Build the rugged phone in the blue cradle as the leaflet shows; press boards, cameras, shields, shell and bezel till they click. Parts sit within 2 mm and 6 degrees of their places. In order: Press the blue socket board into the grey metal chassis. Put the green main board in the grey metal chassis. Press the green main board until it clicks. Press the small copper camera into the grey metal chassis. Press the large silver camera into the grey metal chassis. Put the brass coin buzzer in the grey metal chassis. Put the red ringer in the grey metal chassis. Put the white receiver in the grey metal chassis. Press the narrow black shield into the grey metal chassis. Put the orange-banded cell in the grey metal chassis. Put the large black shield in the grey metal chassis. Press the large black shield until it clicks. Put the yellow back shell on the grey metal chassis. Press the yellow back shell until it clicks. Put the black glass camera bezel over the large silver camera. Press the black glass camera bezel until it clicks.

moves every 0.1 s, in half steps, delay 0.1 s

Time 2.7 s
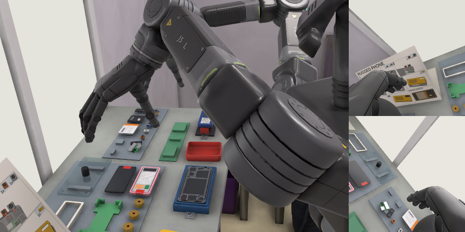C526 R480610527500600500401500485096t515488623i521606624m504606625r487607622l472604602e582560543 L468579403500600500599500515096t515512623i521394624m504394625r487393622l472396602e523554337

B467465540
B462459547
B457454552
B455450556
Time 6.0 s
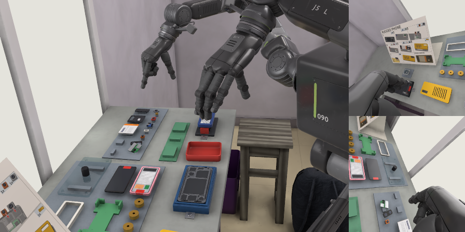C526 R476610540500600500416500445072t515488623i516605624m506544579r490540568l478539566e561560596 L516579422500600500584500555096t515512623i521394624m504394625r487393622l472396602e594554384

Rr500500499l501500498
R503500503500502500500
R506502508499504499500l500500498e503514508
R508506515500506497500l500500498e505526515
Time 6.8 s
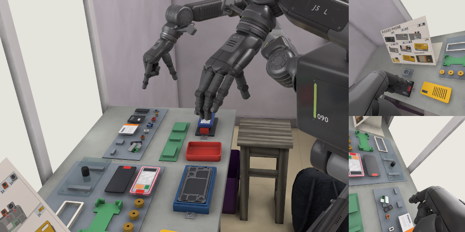C526 R477613544502600499413501450072t515488623i516605624m506544575r490540566l478539560e563566599 L516579422500600500584500555096t515512623i521394624m504394625r487393622l472396602e594554384

R511528526498516493500e498566526
R508530521498518493500e495568523
R505530515498518493500e490570520
R502530510500518494500e481574515
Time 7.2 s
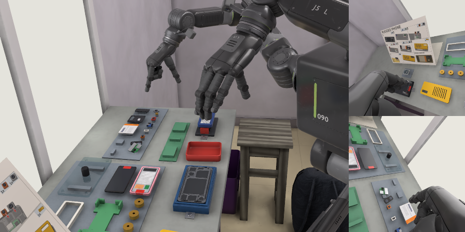C526 R479618549506600496409504460072t515488623i516605624m506544575r490540566l478539560e563577604 L516579422500600500584500555096t515512623i521394624m504394625r487393622l472396602e594554384

R496528504501518496500e476572511
R493524499503518497500e471568505
R488516495504520498500e466562501
R487508491504518501500e463554496
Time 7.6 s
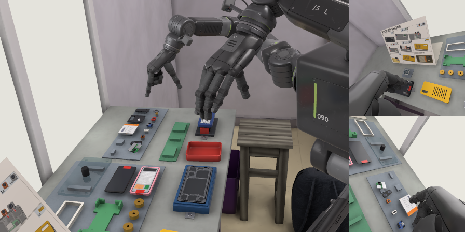C526 R479624551509599495405507471072t515488623i516605624m506544575r490540566l478539560e559590606 L516579423500600500584500555096t515512623i521394624m504394625r487393622l472396602e594554384

R484502488504518504500e463546493
R484498485506516505500e464540492
R484492485506516505500e461532489
R485488486505516507500e467526489
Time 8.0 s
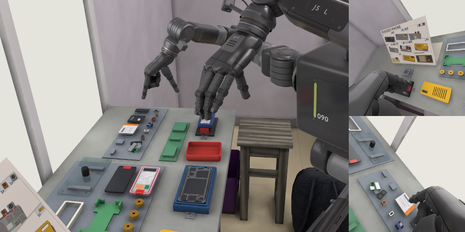C526 R475625549507600497402506482072t515488623i516605624m506544575r490540566l478539560e552600605 L516579422500600500584500555096t515512623i521394624m504394625r487393622l472396602e594554384

R485484489505514507500e471516490
R490486491505512507500e474514490
R491484492505508507500e481510494
R494488495503506506500
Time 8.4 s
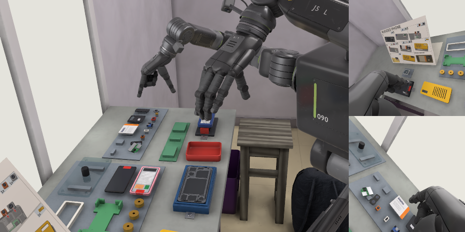C526 R472623547502600499400502492072t515488623i516605624m506544575r490540566l478539560e546603603 L516579422500600500584500555096t515512623i521394624m504394625r487393622l472396602e594554384

hold
hold
hold
hold
hold
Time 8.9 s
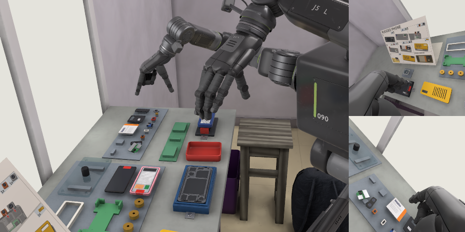C526 R471622547500600500400500494072t515488623i516605624m506544575r490540566l478539560e545604602 L516579422500600500584500555096t515512623i521394624m504394625r487393622l472396602e594554384

R503496497
hold
R504496496
R504496498
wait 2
R500502500500502500500t500502500i500499500
R499508504500504500500t500507502i499493502
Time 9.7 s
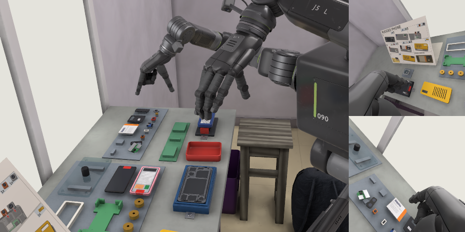C526 R472622547500600500400500494072t515488623i516605624m506544575r490540566l478539560e544604602 L516579422500600500584500555096t515512623i521394624m504394625r487393622l472396602e594554384

R496516507500506500500t500512501i499489501
R495520512500506500500t500514500i500485499
R492524512500508500500t500511497i500488495
R492526514500508500500t500509492i500489488
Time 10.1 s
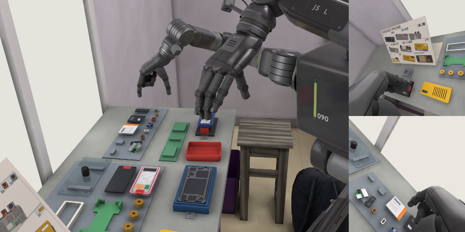C526 R471624548500600500400500497054t515499625i515593625m506544575r490540566l478539560e545604603 L516579422500600500584500555096t515512623i521394624m504394625r487393622l472396602e594554384

R492528514499508501500t500511485i501488484
R491528516499506501500t500510485i501489487
R491528513500508500500t501511489i501490493
R491528513501508501500t501512495i501491498
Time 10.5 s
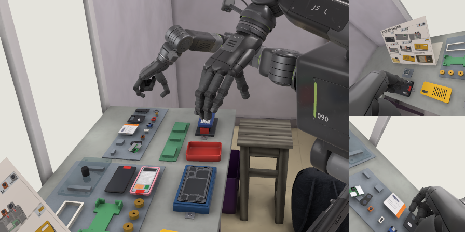C526 R469630551500600499400500502032t516513611i516577609m506544575r490540566l478539560e548604603 L516579422500600500584500555096t515512623i521394624m504394625r487393622l472396602e594554384

R491528513501508501500t501510498i500495500
R492528514500506500500t501503499i501496500
R493528513500506500500
R495528512500508500500t500499500i500498500
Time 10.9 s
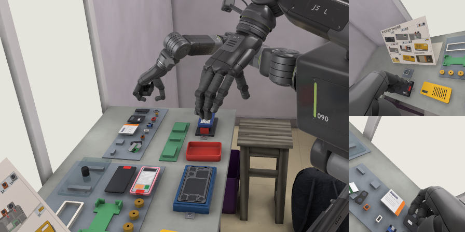C526 R467636554500600500400500507017t517525606i517569608m506544575r490540566l478539560e549604604 L516579422500600500584500555096t515512623i521394624m504394625r487393622l472396602e594554384

R493530510500508500500t500502500e500506500
R493528510500508500500t500503500
R495530509500506500500i501496499m500500499l501500499
R495530509501508501500t501509497i502490496m500500497r500501498l501500497
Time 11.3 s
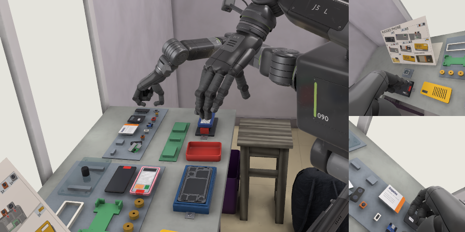C526 R465642556500600500401500512016t517525606i517568608m506544575r490540566l478539560e549604604 L516579422500600500584500555096t515512623i521394624m504394625r487393622l472396602e594554384

R495532509501508501500t500502500i500498500m500500499r500501500l500500499
R496530507499508501500t500499501i499503501m500500501
R497532506500506500500r500500501l500500501
R499530504500506500500t500498501
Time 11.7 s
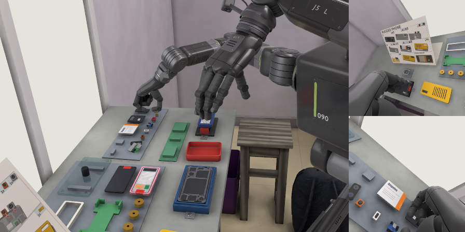C526 R464648558500600500401500517010t517529605i518564607m506544573r490541566l478539559e550604604 L516579422500600500584500555096t515512623i521394624m504394625r487393622l472396602e594554384

R499530501500508500500
R499526501500508500500
R500518500500506500500
R500512500501504501500
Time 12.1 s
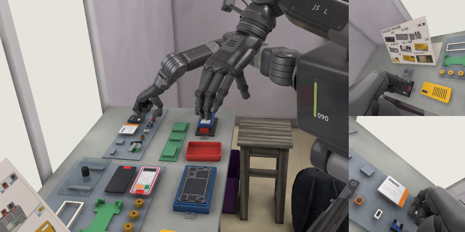C526 R463654558500600500402500521014t517527606i517567607m506544574r490540566l478539559e549604604 L516579422500600500584500555096t515512623i521394624m504394625r487393622l472396602e594554384

hold
hold
hold
R504508498
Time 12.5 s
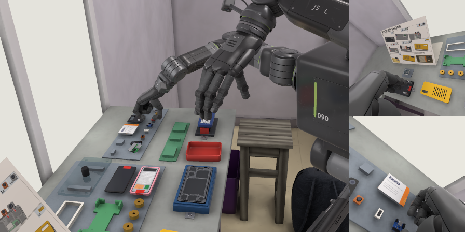C526 R463656559500600500403500523013t517527606i517567607m506544574r490540566l478539559e548603604 L516579422500600500584500555096t515512623i521394624m504394625r487393622l472396602e594554384

R506520497499502499500
R507526498
R504520498
R501512499
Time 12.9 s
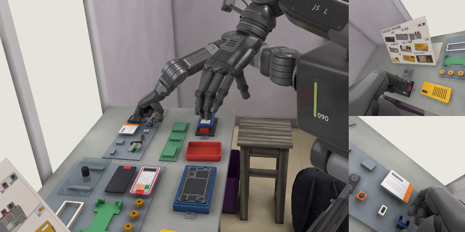C526 R464660558500600499403501524013t517527606i517567607m506544574r490540566l478539559e548603604 L516579422500600500584500555096t515512623i521394624m504394625r487393622l472396602e594554384

R501506499
R501502499
hold
hold
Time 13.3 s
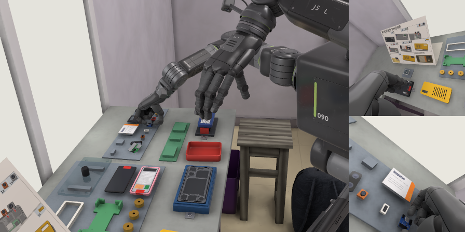C526 R464661558500600499403501524013t517527606i517567607m506544574r490540566l478539559e548603604 L516579422500600500584500555096t515512623i521394624m504394625r487393622l472396602e594554384

Rt500503500i500498500
Rt500505500i500495500
hold
Ri500495500
Ri500495500
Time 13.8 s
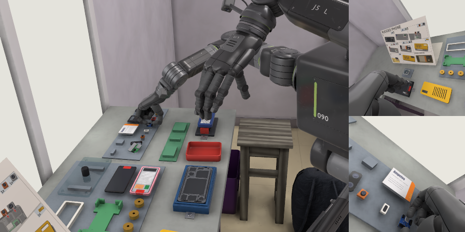C526 R464661558500600499403501524008t517531607i518563608m506544574r490540566l478539559e548603604 L516579422500600500584500555096t515512623i521394624m504394625r487393622l472396602e594554384

Rt500498499i500498499
Rt501501498i501497498m500500498r500500498l500500499
Rt501505497i501495497m500500497r500500497l501500497
Ri501496498m500500497
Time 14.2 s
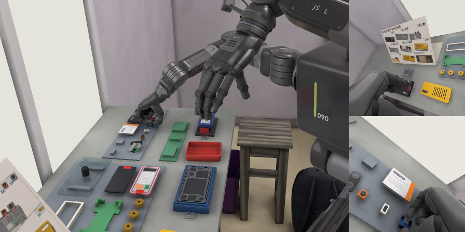C526 R464661558500600499403501524008t518530606i518562608m506544573r490540565l478539559e548603604 L516579422500600500584500555096t515512623i521394624m504394625r487393622l472396602e594554384

R501490499t500506498i501494498m500500497r500500497
R501480499i501493497m500500497r500500497l501501498
R501466499m500500497l501500498
R503460500t500506497m500500497r500500497l500500498
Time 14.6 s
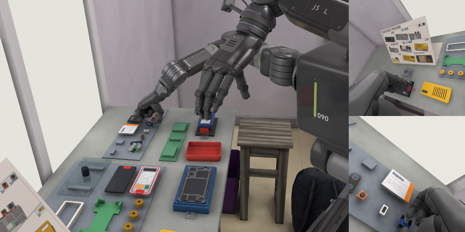C526 R464659558500600499403501524007t518530607i518562608m506544569r490540562l479540556e548603604 L516579422500600500584500555096t515512623i521394624m504394625r487393622l472396602e594554384

R501468499m500500497l500500498
hold
R500494500m500500497r500501497l500501498
hold
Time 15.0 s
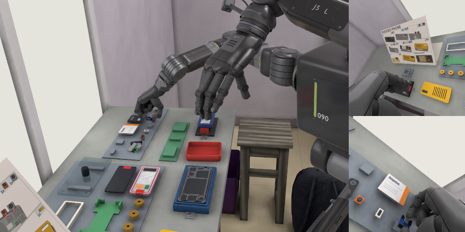C526 R464655558500600499403500524007t518530607i518562608m506544566r490540559l479540553e549603604 L516579422500600500584500555096t515512623i521394624m504394625r487393622l472396602e594554384

hold
R504480493500490500500t500510495i502490495m500501499r500501499l500501499e504508501
R506462481500480500500t500512494i502488494m500501499e504512501
R514452456501470501500r500501499e499510499
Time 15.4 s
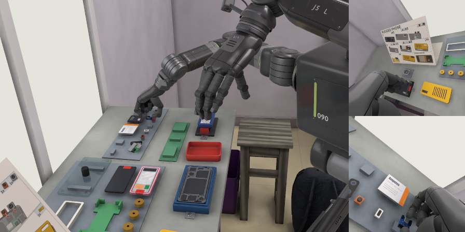C526 R464653558501600499402501521008t518531607i518562608m506544564r490541557l478541552e549603604 L516579422500600500584500555096t515512623i521394624m504394625r487393622l472396602e594554384

R521456430501464501500t501513493i503487493r500501499e490500496
R530470405500460500500m500500499
R534482392500460500500
R533492387500460500500
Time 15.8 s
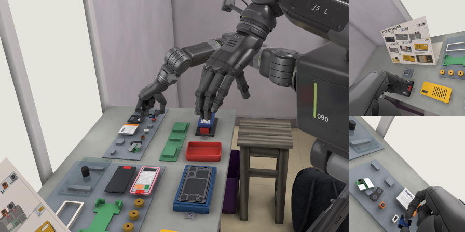C526 R468646545500600500400500498008t518531607i520562608m506545563r490542556l478542551e547604603 L516579422500600500584500555096t515512623i521394624m504394625r487393622l472396602e594554384

R535496385500460500500
R535498385499458499500
R535498385500458500500
R535498385500458500500
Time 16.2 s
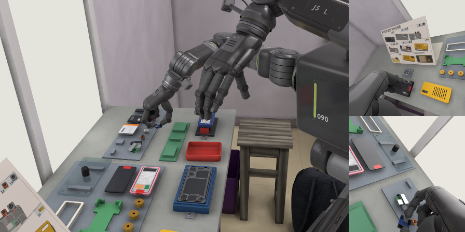C526 R474646524500600500404500472007t518531607i520562608m506545563r490542556l478542551e539603599 L516579422500600500584500555096t515512623i521394624m504394625r487393622l472396602e594554384

R536498384500460500500
R535498385499460499500
R536498387499460501500
R535498388499460501500e435492443
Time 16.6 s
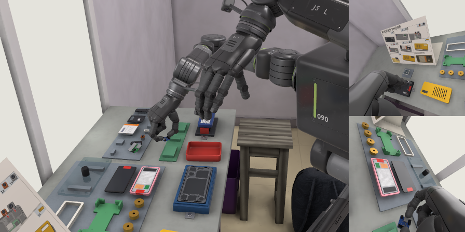C526 R480646502500600501415501447007t518531607i520562608m506545563r490542556l478542551e527601591 L516579422500600500584500555096t515512623i521394624m504394625r487393622l472396602e594554384

R538498385499458501500e435490435
R535498385500458500500e435486429
R536498387499460499500
R535498385499460499500
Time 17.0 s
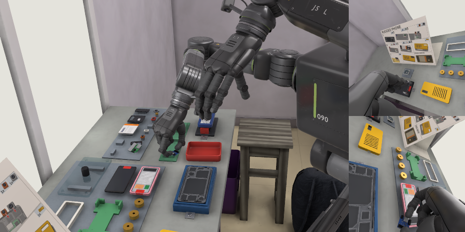C526 R487646481500600500432500427007t518531607i520562608m506545563r490542556l478542551e514600579 L516579422500600500584500555096t515512623i521394624m504394625r487393622l472396602e594554384

R536498387499460499500
R535502388499460499500
R535506391497460497500
R530520402497458497500e467504418
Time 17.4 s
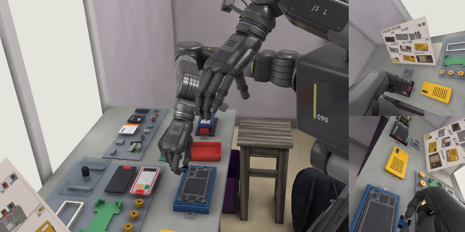C526 R493647460501600500453501412007t518531607i520562608m506545563r490542556l478542551e504599563 L516579422500600500584500555096t515512623i521394624m504394625r487393622l472396602e594554385

R525532420497460497500
R516538450499466499500t502513494r499501499
R509534476499474499500
R505520494499486499500
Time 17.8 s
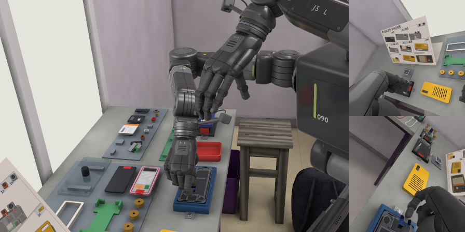C526 R497653446503600500476501403007t518531607i520562608m506545563r490543556l478542551e499600549 L516579422500600500584500555096t515512623i521394624m504394625r487393622l472396602e594554385

R503508500499494499500
hold
hold
R501496499
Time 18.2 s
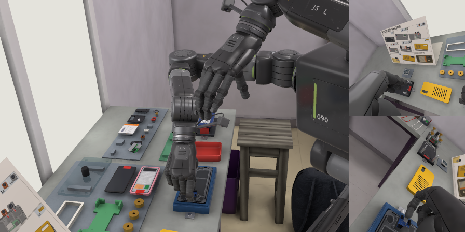C526 R497655446504600499480500402007t518531607i520562608m506545563r490543556l478542551e498602548 L516579422500600500584500555096t515512623i521394624m504394625r487393622l472396602e594554385

R500500500500504503500
R500508500500512506500
R501512501500514506500
R501512501
R501508501
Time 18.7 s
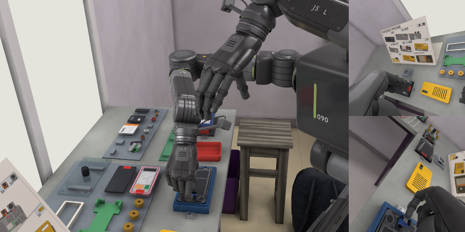C526 R497656446502600499475500403007t518531607i520562608m506545563r490543556l478542551e498603548 L516579422500600500584500555096t515512623i521394624m504394625r487393622l472396602e594554385

R503508500501500501500
R503510500
R503516500
R503524500
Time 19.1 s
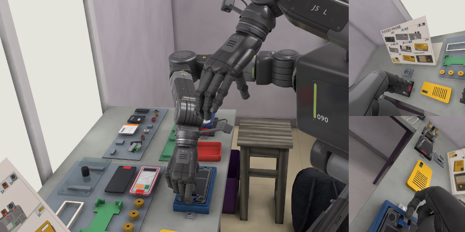C526 R496658446501600500474500404008t519531607i520562608m506545563r490543556l478542551e498603548 L516579422500600500584500555096t515512623i521394624m504394625r487393622l472396602e594554385

R503532500
R503536500
hold
R501526499
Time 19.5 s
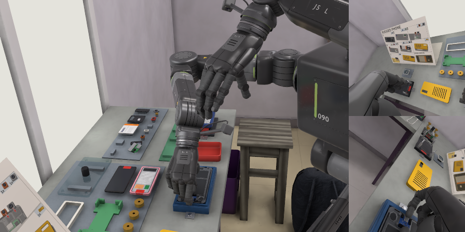C526 R497659446500600498474498404008t518531605i520563607m506545563r490543556l478542551e498604548 L517579423500600500584500555096t515512623i521394624m504394625r487393622l472396602e593554385

R501514499
R501502499
R501494499
R503492500
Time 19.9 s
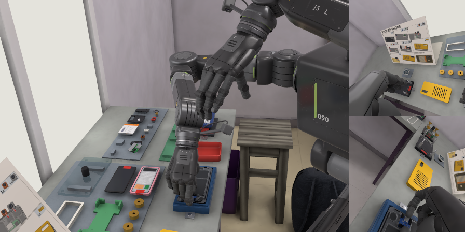C526 R497659446500600499474499404008t518531606i520562607m506545563r490543556l478542551e498604548 L516579422500600500584500555096t515512623i521394624m504394625r487393622l472396602e593554384

hold
R503494500
hold
hold
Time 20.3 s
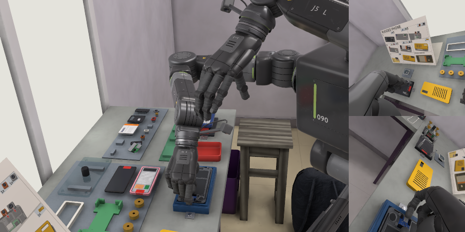C526 R497658446501600500474500403008t518530607i520562608m506545563r490543556l478542551e498604548 L516579422500600500584500555096t515512623i521394624m504394625r487393622l472396602e593554385

hold
hold
R503494500e500490500
R503490500
hold
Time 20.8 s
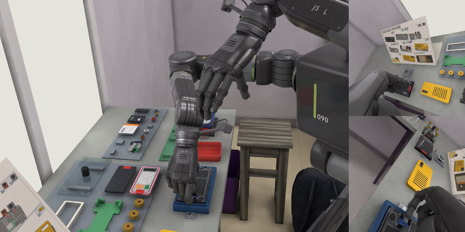C526 R497658446501600500474500403008t519530607i520562608m506545563r490543556l478542551e498603548 L516579422500600500584500555096t515512623i521394624m504394625r487393622l472396602e594554385

Rt500514492
hold
hold
R501502499
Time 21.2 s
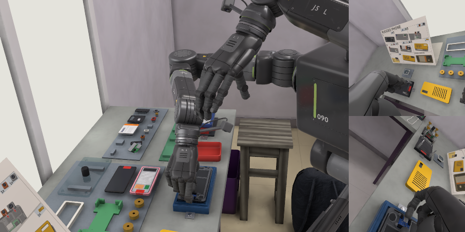C526 R497657446501600500474500403008t518531607i520561608m506545563r490543556l478542551e498602548 L516579422500600500584500555096t515512623i521394624m504394625r487393622l472396602e594554385

R501504499t500510494i500490495
R501504499t500504498i500496498
Rt500499500i500501500
hold
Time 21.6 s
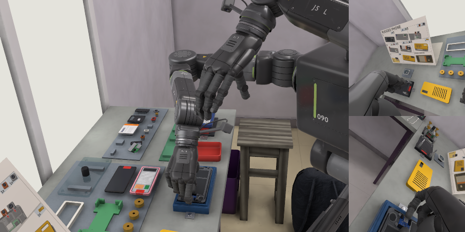C526 R497658446501600500474500403008t518531607i519562608m506545563r490543556l478542551e498603548 L516579422500600500584500555096t515512623i521394624m504394625r487393622l472396602e594554385

Rt500497500i500502500
Rt500498500i500503500m500500502r500499501l500499501
Ri499503500m500499506r500499502l500498504
Ri498502500m500498507r500498506l500499503
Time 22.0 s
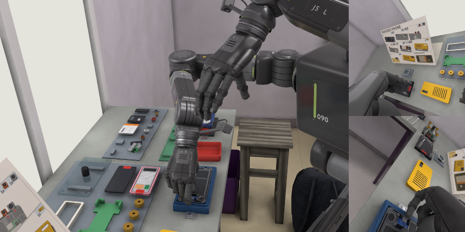C526 R496658446501600500474500404011t518528607i520564608m506545563r490543556l478541551e498603548 L516579422500600500584500555096t515512623i521394624m504394625r487393622l472396602e594554385

Rm500499507r500499504l501498504
R503490500m500500506r501497504l501499504
R503480500500498500500t499498500i499502500r501498503l501499504
R500464506500492500500t498492499i498508499r500499503l500501503
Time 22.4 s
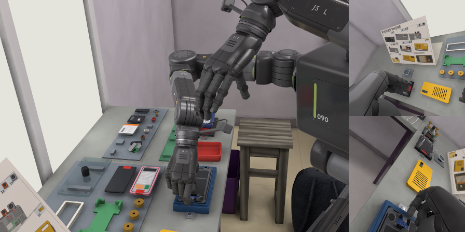C526 R496658446501600500474500404011t518528607i518565608m506543571r490540561l478539556e498603548 L516579422500600500584500555096t515512623i521394624m504394625r487393622l472396602e594554385

R494454516500482500500m500500501l501500502
R479452541500470500500i499506500m500500501r500500502
R464456562500462500500t500498500r500500502
R451470586500458500500r500501501
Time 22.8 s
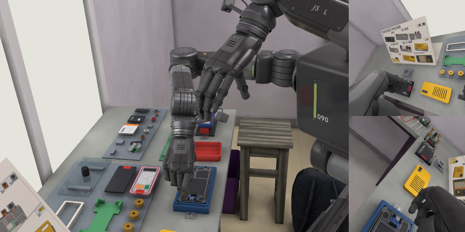C526 R495651449501600500484500401023t516521606i517573607m506543574r490539564l479539559e499600551 L516579422500600500584500555096t515512623i521394624m504394625r487393622l472396602e594554385

R446484597500458500500r500501501
R443494603500458500500
R441496603499456501500e523506546
R441498603499456501500
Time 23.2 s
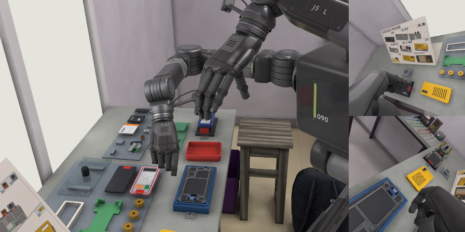C526 R485647467501600500510500401024t517520606i516574608m506543574r490540566l479539560e504602563 L516579422500600500584500555096t515512623i521394624m504394625r487393622l472396602e594554385

R441498603501456501500
R443500603501458501500
R441498603501458501500
R441498603501456501500
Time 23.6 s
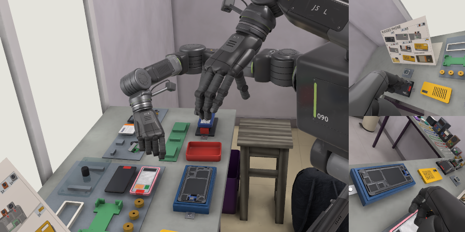C526 R473647486501600500537499407024t517520606i516574608m506543574r490540566l479539560e507603569 L516579422500600500584500555096t515512623i521394624m504394625r487393622l472396602e594554384

R441498603501456501500e491496483
R442502602501456501500e488494475
R443510600501458501500
R453526587501458501500
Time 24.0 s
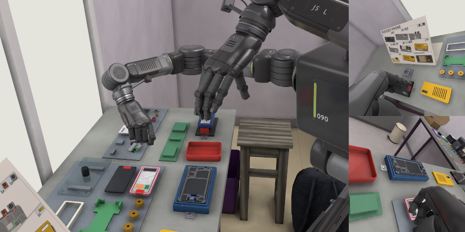C526 R462647505500600499561499421024t517520606i516574608m506543574r490540566l479539560e506603567 L516579422500600500584500555096t515512623i521394624m504394625r487393622l472396602e594554384

R462542568501458501500
R478546539504462501500
R490538520504470501500
R499522504
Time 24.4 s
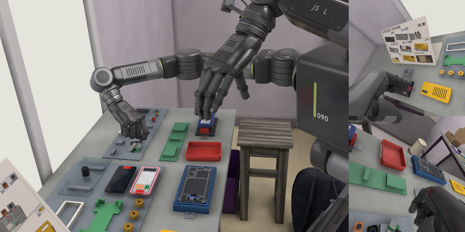C526 R454654519501600498579499439024t517520606i516574608m506543574r490540566l479539560e502605559 L516579422500600500584500555096t515512623i521394624m504394625r487393622l472396602e594554384

R501506501501494501500
hold
hold
hold
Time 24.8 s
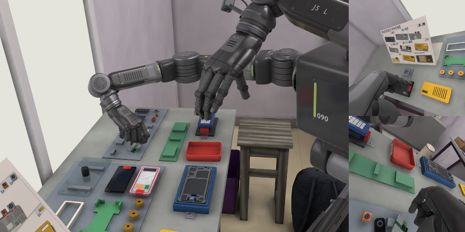C526 R453657520500600500583499445024t517520606i516574608m506543574r490540566l479539560e501606557 L516579422500600500584500555096t515512623i521394624m504394625r487393622l472396602e594553384

R503502500510504495500
R503508500521508489500
R503510500529506483500
R501508499529502483500
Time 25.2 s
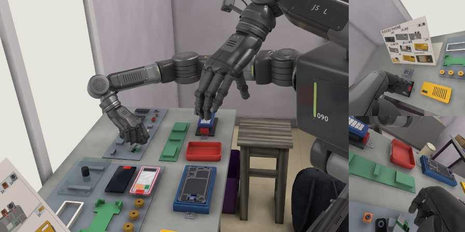C526 R453658520503600505582500443024t517520606i516574608m506543574r490540566l479539560e500606554 L516579422500600500584500555096t515512623i521394624m504394625r487393622l472396602e594553384

R503506497523500483500e483492430
R503504497519500488500e486482438
R504504498515500489500e489478438
R501500499512500492500e493482439
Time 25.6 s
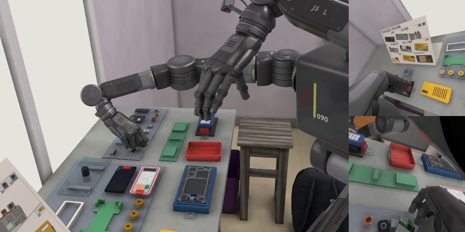C526 R454660521514597521582500442024t517520606i516574608m506543574r490540566l479539560e497605542 L516579422500600500584500555096t515512623i521394624m504394625r487393622l472396602e594554384

R501502501508500497500
R501506501
R504508501
R504508501
